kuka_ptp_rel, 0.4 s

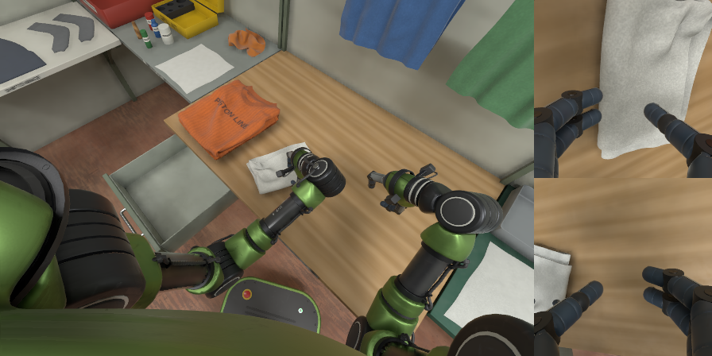R joints 13 -4 144 45 -97 130, 449 -205 980, 35 7 -93, -51 -82 -26, 39, tips 0 -28 145, 12 27 146, -12 28 147. L joints -39 9 107 -56 -93 -119, 517 37 873, 25 19 -95, 76 57 32, 41, tips 0 30 146, 12 -28 147, -12 -29 147. Torso joints 568. Base. Head 15 60. Camera 97 16 1557, 48 13 -87, 26 -97 0

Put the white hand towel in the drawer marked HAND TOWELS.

R: GRIP(39.0)
L: PTP_REL {A1 0.07, A2 -0.66, A3 -2.08, A4 0.38, A5 1.59, A6 2.02}
L: GRIP(41.4)
